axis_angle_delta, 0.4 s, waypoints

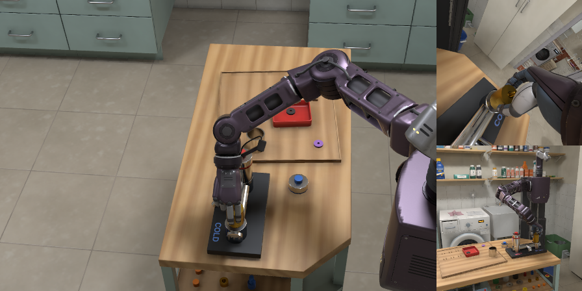R 472 -150 108, 0 0 -100, -29 96 0, 35, tips 13 14 104, 20 61 105, 5 62 105, -9 36 47, -18 35 43. Base. Camera 118 745 1319, 27 -64 -72, -94 -34 -6

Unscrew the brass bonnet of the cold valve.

position: -0.1 0.0 -0.2; rotation: 0.00 0.00 1.00 49.3; gripper: 2.0; thumb: 0.0 1.9 -0.4; index: -0.1 -0.9 -0.2; middle: 0.0 -1.0 -0.3; ring: 0.0 -0.1 0.0; little: 0.0 0.0 0.0
base: 0.0 0.0 0.0
